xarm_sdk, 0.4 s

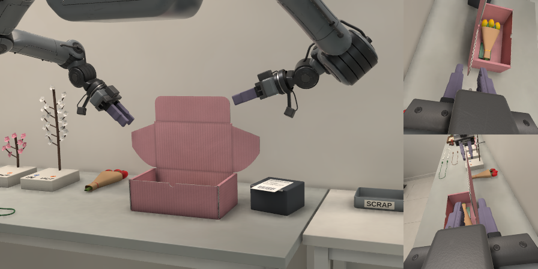R 433 -97 318, -1 94 -34, 100 1 0, 28. L 430 283 245, 4 -72 -69, -100 -4 -1, 28. Base. Camera -1054 -613 486, 91 39 -17, 39 -92 -3
right.set_servo_cartesian([432.7, -97.1, 317.9, -179.9, -70.0, 90.2])
right.set_gripper_position(249)
left.set_servo_cartesian([429.6, 283.0, 244.8, -179.3, -46.1, -88.2])
left.set_gripper_position(252)
base.move(0.0, 0.0, 0.0)

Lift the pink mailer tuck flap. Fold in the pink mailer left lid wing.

right.set_servo_cartesian([432.7, -97.4, 318.1, -179.9, -70.0, 90.2])
left.set_servo_cartesian([430.0, 272.2, 231.1, -179.5, -45.9, -89.3])
